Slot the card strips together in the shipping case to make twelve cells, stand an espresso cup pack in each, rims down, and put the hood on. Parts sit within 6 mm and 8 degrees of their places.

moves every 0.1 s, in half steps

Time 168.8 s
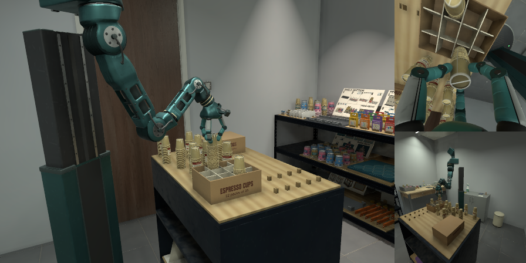C513 R517577547499600500403499475037t500473652i523513652m477513652e460552503

R501564497
R501572497
R499566498502500499500
R500552500
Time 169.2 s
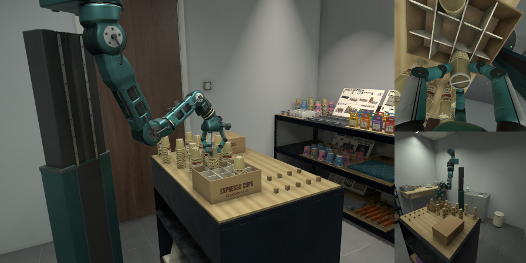C513 R517591547499600500403499475037t500473652i523513652m477513652e457555499

R500536500
R500526500
R500514500
hold
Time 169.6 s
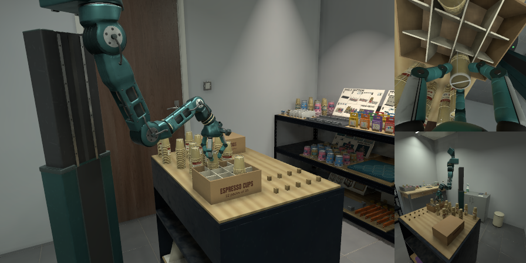C513 R517596547499600501403499475037t500473652i523513652m477513652e455555498

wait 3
R500500500t500508497i488493495m512493495
Rt500503499i496498498m504498498
Rt500499500i501500500m499500500
Rt500499500i501501500
Rt500498500i501501500m499501500
Rt500498500i502501500m498501500
Rt500495500i504502500m496502500
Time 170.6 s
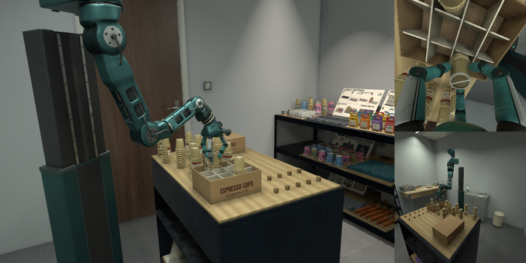C513 R517596547499600501403500475043t500470652i526515652m474515652e455555498

Rt500496500m496502500
Ri503502500
hold
hold
hold
